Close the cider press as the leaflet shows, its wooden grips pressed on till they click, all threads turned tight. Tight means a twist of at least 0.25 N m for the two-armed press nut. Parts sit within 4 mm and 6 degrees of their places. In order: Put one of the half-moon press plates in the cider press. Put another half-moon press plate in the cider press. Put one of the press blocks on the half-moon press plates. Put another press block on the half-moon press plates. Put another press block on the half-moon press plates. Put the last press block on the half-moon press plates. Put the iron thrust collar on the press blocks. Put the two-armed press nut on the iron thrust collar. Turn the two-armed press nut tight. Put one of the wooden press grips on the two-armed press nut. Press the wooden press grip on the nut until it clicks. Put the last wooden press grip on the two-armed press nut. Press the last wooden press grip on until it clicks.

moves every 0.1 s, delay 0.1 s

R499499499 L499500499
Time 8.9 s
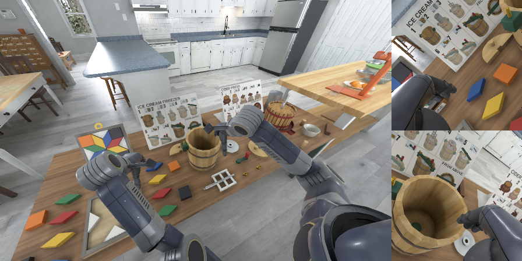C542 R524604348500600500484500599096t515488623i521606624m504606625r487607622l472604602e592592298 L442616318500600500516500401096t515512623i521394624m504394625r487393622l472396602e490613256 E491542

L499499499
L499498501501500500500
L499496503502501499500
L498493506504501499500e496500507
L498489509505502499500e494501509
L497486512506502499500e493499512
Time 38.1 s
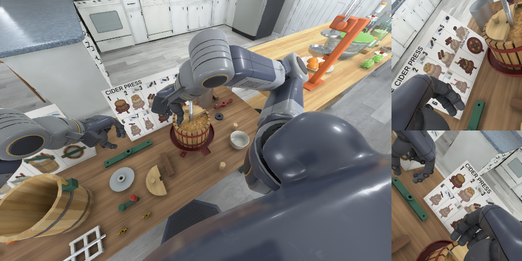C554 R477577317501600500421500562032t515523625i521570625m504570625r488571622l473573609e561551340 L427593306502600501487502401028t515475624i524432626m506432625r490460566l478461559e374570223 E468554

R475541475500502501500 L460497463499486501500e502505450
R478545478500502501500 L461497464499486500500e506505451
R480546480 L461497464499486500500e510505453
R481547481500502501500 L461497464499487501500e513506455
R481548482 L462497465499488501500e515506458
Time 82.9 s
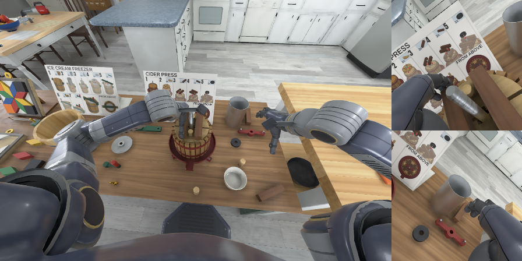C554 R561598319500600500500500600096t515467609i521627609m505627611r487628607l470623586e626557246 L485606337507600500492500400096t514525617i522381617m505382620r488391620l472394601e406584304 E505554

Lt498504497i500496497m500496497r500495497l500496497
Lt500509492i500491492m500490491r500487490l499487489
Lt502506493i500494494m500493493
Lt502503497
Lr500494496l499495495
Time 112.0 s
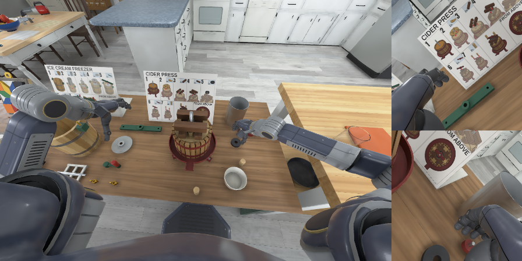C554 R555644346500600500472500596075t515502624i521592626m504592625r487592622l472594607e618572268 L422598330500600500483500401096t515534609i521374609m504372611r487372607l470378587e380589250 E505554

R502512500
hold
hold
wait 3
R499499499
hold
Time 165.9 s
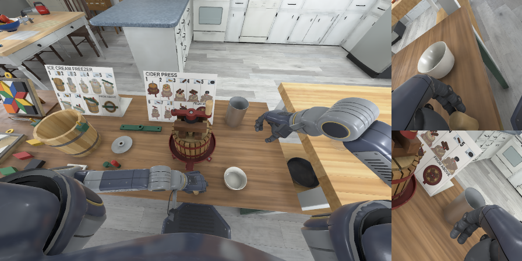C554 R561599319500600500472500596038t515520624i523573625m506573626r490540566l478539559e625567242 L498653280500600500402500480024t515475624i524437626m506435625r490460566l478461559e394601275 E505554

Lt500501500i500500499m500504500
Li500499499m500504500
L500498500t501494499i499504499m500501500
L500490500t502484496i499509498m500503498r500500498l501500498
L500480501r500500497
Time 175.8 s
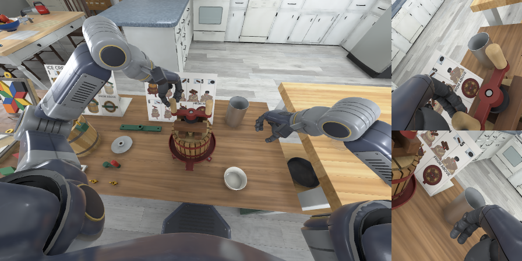C554 R561598319500600500472500596038t515520624i523573625m506573626r490540566l478539559e625567242 L476575338500600500437500422020t515472624i524436626m506437625r490460566l478461559e396566302 E505554

L500497499t503473490i498510496m499512495r500500497l501500497
Lt502473490i498511496m500513494r500500497
Lt503470488i498513495m500514493r500500497l501500498
Lt503468486i498514495m500515493r500500497l500500498
L500497499r500500497l500500498
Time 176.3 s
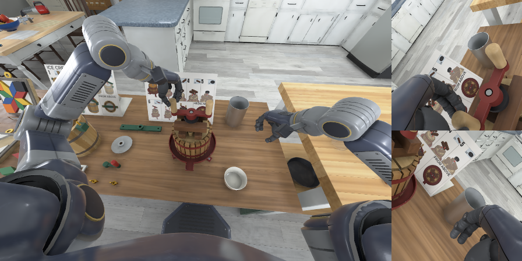C554 R561598319500600500472500596038t515520624i523573625m506573626r490540566l478539559e625567242 L476575338499600500437499422018t515470624i524437625m506438625r490460561l479461555e396566302 E505554

Lt502476491i498510497m499511495
Lt500492498i499504499m500504498r500500501l501500500
Lt500501500i500499500m500499500l500500501
Lt500502500i500498500m500498500
L500498499t500503500i500497500m500497500l500500501
Lt500503500i500496500m500496500
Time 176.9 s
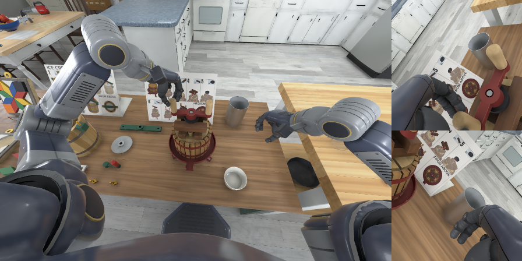C554 R561598319500600500472500596038t515520624i523573625m506573626r490540566l478539559e625567242 L476574338500600500437500422022t515473625i524435625m506436625r490460560l479461555e396566302 E505554

Lt500507500i500493500m500492500r500500502l500500502
Li500495500
Lt500503500r500500502l500500502
Li500499500r500500502l500500502
Lr500500502
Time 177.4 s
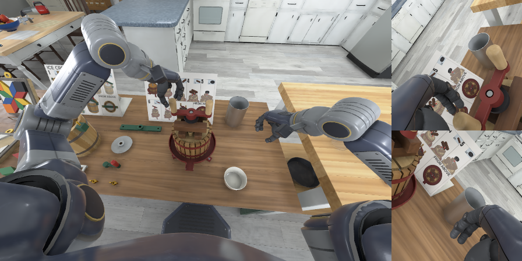C554 R561598319500600500472500596038t515520624i523573625m506573626r490540566l478539559e625567242 L476574338500600500437500422037t515479624i524428625m506427625r490460563l478461557e396566302 E505554

Lr500500502l500500502
L500498499r500500502
L500493499l501500501
L497488498
L487484497
L476482495
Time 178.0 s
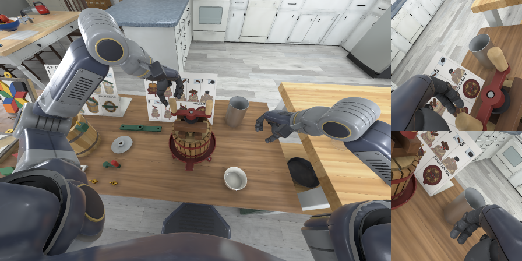C554 R561598319500600500472500596038t515520624i523573625m506573626r490540566l478539559e625567242 L476572338500600500437500422037t515479624i524428625m506427625r490460566l479461560e396564303 E505554

L467482488e480495481
L463483480e476495475
L465485475e476491471
L471489473e477493470
L478493476e480493471
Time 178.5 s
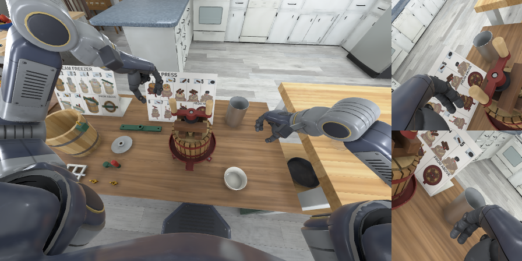C554 R561599319500600500472500596038t515520624i523573625m506573626r490540566l478539559e625568242 L460563330500600500437500422037t515479624i524428625m506427625r490460566l479461560e386561292 E505554

L484496481e484492474
L491497489e491493484
hold
hold
hold
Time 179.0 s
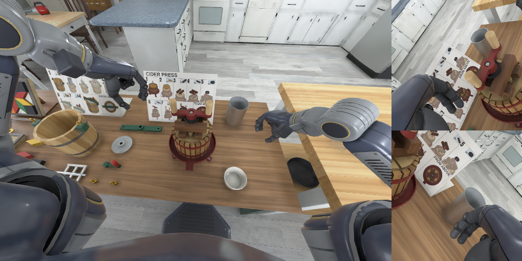C554 R561599319500600500472500596038t515520624i523573625m506573626r490540566l478539559e625568242 L452561322500600500437500423037t515479624i524428625m506427625r490460566l479461560e379558281 E505554

hold
hold
hold
hold
hold
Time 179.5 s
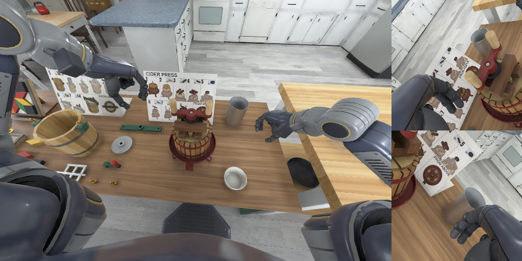C554 R561599319500600500472500596038t515520624i523573625m506573626r490540566l478539559e625568242 L452561322500600500437500422037t515479624i524428625m506427625r490460566l479461560e379558281 E505554

hold
hold
hold
hold
hold
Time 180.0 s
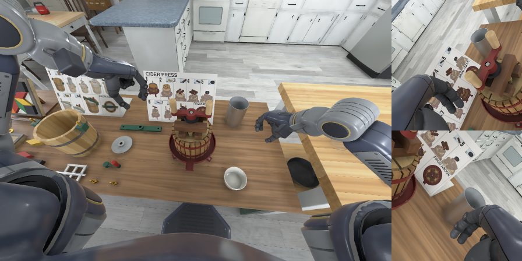C554 R561599319500600500472500596038t515520624i523573625m506573626r490540566l478539559e625568242 L452561323500600500437500422037t515479624i524428625m506427625r490460566l479461560e379558281 E505554

done
